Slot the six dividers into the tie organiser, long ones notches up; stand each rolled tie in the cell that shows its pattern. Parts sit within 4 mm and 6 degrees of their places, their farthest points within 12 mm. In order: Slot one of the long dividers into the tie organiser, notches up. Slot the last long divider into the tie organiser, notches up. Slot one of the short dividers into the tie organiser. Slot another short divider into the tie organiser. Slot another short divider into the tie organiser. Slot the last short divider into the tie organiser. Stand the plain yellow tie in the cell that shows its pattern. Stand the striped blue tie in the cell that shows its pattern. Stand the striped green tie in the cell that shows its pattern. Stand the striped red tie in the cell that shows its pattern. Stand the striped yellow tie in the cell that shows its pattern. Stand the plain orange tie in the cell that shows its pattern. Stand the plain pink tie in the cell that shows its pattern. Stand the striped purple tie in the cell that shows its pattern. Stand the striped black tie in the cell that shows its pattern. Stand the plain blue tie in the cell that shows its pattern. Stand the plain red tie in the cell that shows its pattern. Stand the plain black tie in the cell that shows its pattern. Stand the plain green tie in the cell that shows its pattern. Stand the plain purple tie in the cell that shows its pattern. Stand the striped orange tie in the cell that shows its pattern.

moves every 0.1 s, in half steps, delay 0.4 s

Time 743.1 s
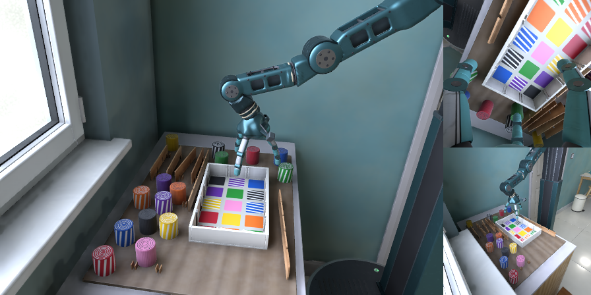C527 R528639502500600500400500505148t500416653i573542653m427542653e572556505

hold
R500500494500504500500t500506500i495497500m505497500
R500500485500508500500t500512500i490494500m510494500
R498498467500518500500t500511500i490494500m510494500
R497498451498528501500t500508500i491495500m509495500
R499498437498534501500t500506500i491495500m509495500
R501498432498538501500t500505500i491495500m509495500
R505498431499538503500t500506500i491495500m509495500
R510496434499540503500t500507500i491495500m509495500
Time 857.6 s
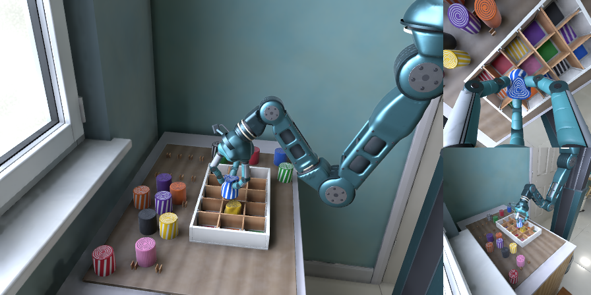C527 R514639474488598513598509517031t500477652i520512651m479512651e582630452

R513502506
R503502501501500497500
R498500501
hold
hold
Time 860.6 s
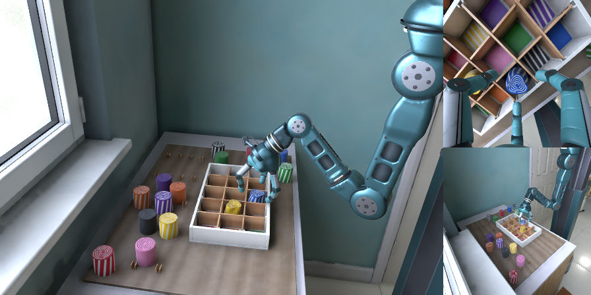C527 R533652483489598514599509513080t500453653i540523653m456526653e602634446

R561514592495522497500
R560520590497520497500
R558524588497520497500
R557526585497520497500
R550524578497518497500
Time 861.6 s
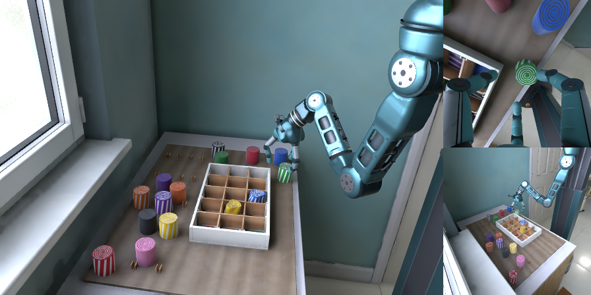C527 R560652523496600508598505481078t500453653i540523653m459524652e600631463

hold
R500502500t500503500i497498500m502499500
R500520500500502500500t500509500i492496500m507496500
R502538499t500512500i489494500m510494500
R502532499t500512500i489494500m510494500
R500516500t500513500i489494500m510494500
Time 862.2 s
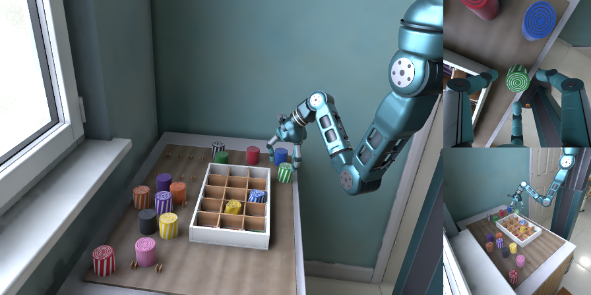C527 R562653527497600508598504479078t500453653i540523653m459524652e600631465

Rt500511500i494496500m510494500
Rt500506500i495497500m508495500
Rt500503500i496497500m504497500
Rt500503499i496498499m502499499
Rt500506498i494497497m504498498
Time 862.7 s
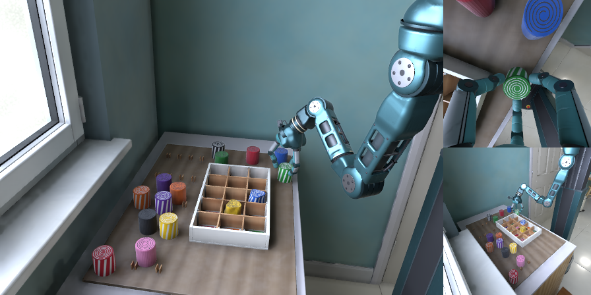C527 R563659527497600508597504478048t500469653i527516653m471517652e601632463

Rm505497498
Rm504498499
Ri497498499
R500498500
R500486500
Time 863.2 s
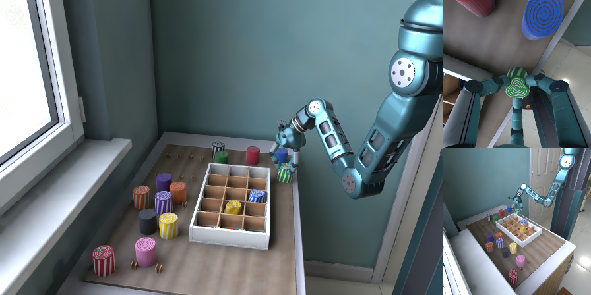C527 R563659527497600508597504478035t500476652i522513652m477513652e601632463

R500470500
R500444500
R499422498
R491414480500496500500
R482422457500494500500
R470446432500492500500
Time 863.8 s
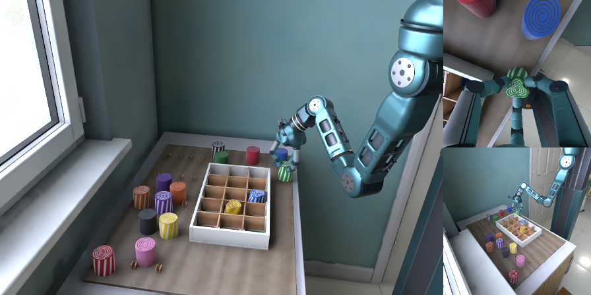C527 R563656527497600508597504478030t500478652i520512651m479512652e601631464

R462472414500490500500
R459490404497488499500
R458496402497486499500
R458500402498486501500
R459506404500488500500
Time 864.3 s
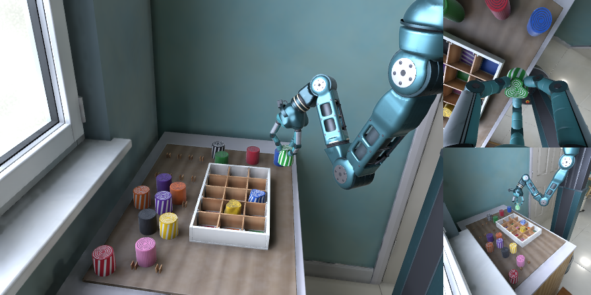C527 R559637519497600509598505481030t500478652i520512651m479512652e596629469

R459508404500488500500
R459508404498486501500
R457510405498486501500
R457512405498488501500
R459512404499488503500
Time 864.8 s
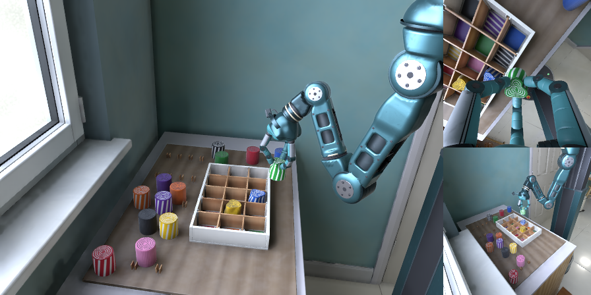C527 R548636493496600508600504493030t500478652i520511651m479512652e594632457

R459512404499488503500
R460510410500488500500
R465510419500488500500
R474508439498492501500
R483504461498496501500
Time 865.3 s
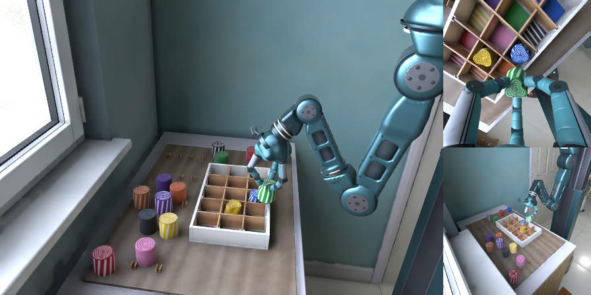C527 R537639468496600507600504504029t500478652i520511651m479512652e595633447

R492502482498498501500
hold
hold
hold
hold
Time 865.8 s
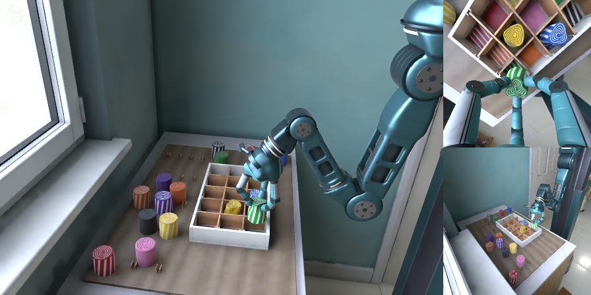C527 R529641449495600507599504512029t500478652i520511651m479512652e593633443

R498508501
R499520503
R499538503
R500552500
R500554500
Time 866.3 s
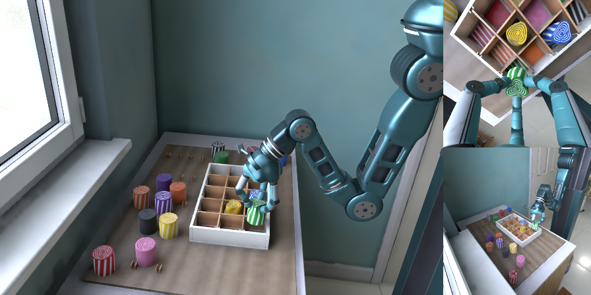C527 R529641449495600507599504513029t500478652i520511651m479512652e593633443

R500550500
R500536500
R500522500
R500510500
hold
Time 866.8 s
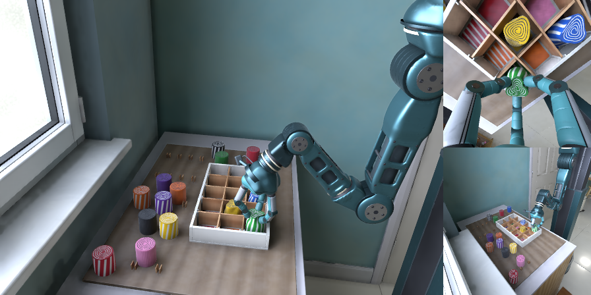C527 R528651449495600507599504513029t500478652i520511651m479512652e601634442

hold
hold
R500498500t500499500i500500501m500500499
R500494500t500490501i508505501m492505501
R500490500t500479501i517510501m484510501
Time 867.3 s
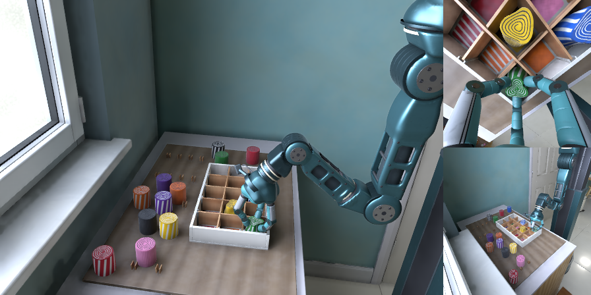C527 R528657449495600507599504513029t500478652i520511651m479512652e605635442

R500488500t500478501i519511501m482510501
R500478500t500486500i513508500
R497464499m492505500
R484444495503498501500
R465428488503496501500m499501500
R439428480503494501500
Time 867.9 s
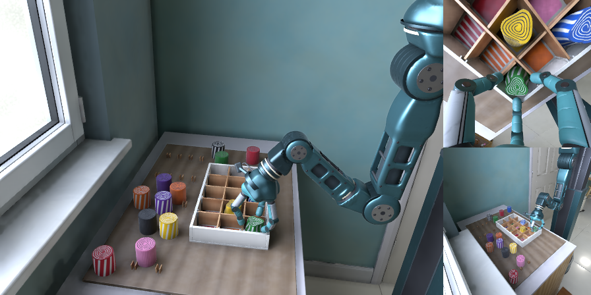C527 R528655449495600507599504513062t500459653i534520653m467519652e604635442

R416436475503492501500
R404450470503490503500
R401460467503488503500
R399468465504488505500
R397472466504488505500
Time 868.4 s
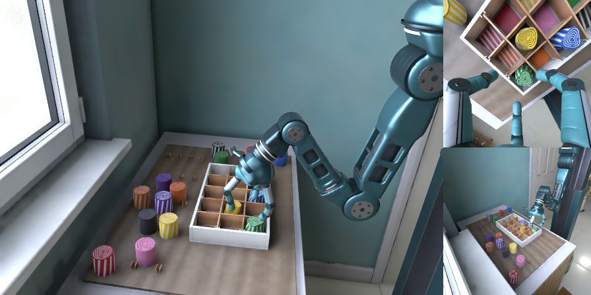C527 R521641447493599508599506515077t500454653i540523652m459524652e588632442

R395478467504490505500
R395480467504490505500
R395482467504488505500
R395484467504488507500
R395486467502488508500
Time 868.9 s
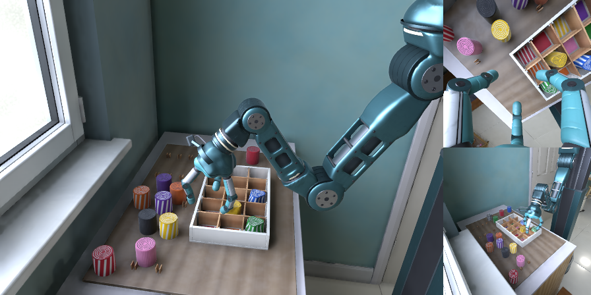C527 R495630438490599510596507526077t500454653i540523652m459524653e564622439

R395486467502488508500
R393486469502488508500
R395486469502488508500
R402488469502490508500
R411488472502492506500
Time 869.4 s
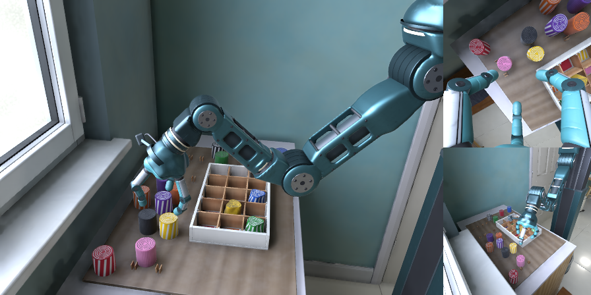C527 R467626429486598513593509535077t500454653i540523652m459524653e546608434

R430490478502492506500
R451492486
R475498493
hold
hold
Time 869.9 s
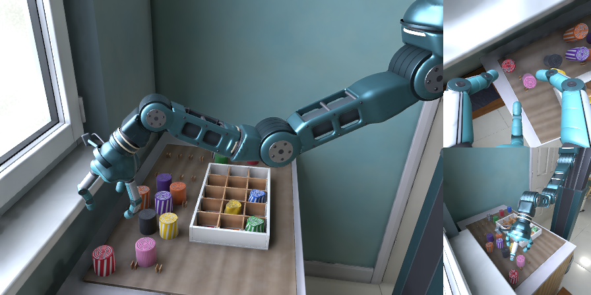C527 R441622421481597514589511544077t500454653i540523652m459524653e531584430

hold
R498502501
R498510501e503512501
R500524500e501530502
R501542502500498500500e503546501
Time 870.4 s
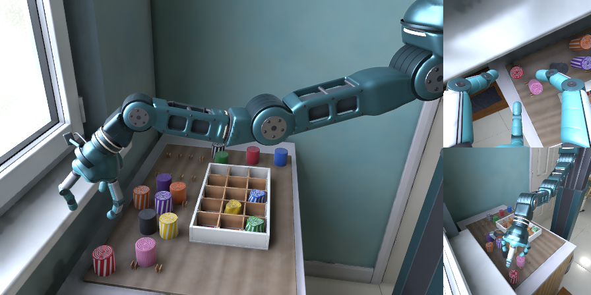C527 R434621419479597514588513546077t500454653i540523652m459524653e527574429

R500550500e502548499
R500556500e502546499
R500548500e500542500
R500544500e500542500
R501540502e500544500
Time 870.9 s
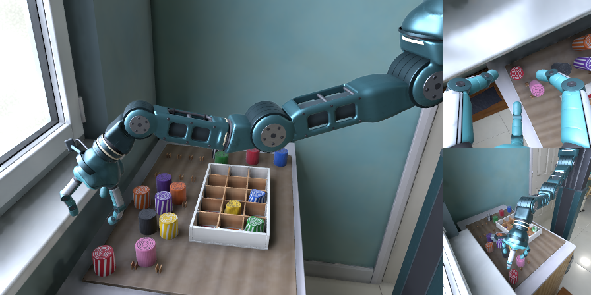C527 R434626419478597514588513547077t500454653i540523652m459524653e527579429

R501542502e500544500
R500544500e500542500
R500542500e499540498
R500538500e499540498
R500534500e500540500
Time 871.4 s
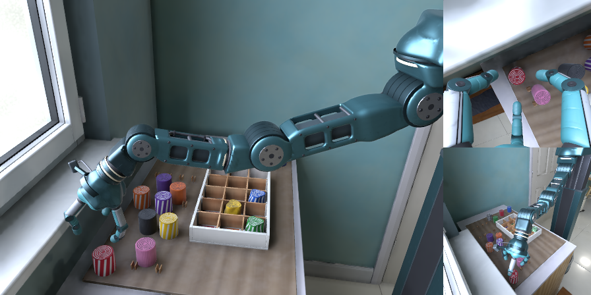C527 R434639419478597514587513547077t500454653i540523652m459524653e527591429

R500526500e499538498
hold
hold
hold
hold
